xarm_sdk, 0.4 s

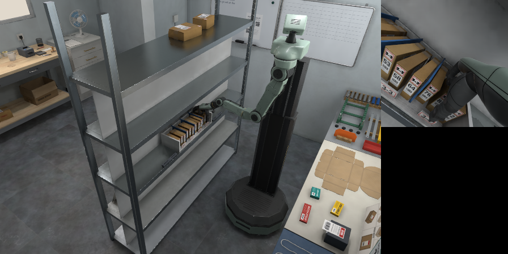R 50 -620 84, 0 -22 -98, 9 -97 22, 88, tips 20 -10 148, 27 50 77, 4 144 146, -13 45 71. Base. Camera 1804 431 1440, -68 -45 -58, -56 83 1
arm.set_servo_cartesian([49.9, -620.2, 84.2, 167.4, 1.1, 4.8])
arm.set_gripper_position(650)
arm.move_thumb(20.4, -9.8, 148.1)
arm.move_index(27.5, 50.5, 77.2)
arm.move_middle(4.4, 144.2, 146.3)
arm.move_ring(-13.3, 45.0, 70.5)
base.move(0.0, 0.0, 0.0)

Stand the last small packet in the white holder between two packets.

arm.set_servo_cartesian([49.7, -615.9, 109.2, 167.4, 1.1, 4.8])
arm.set_gripper_position(692)
arm.move_thumb(20.0, -15.6, 147.1)
arm.move_index(27.1, 49.7, 77.7)
arm.move_middle(4.5, 144.2, 146.1)
arm.move_ring(-13.3, 45.4, 71.1)
base.move(-0.2, 0.0, 0.0)
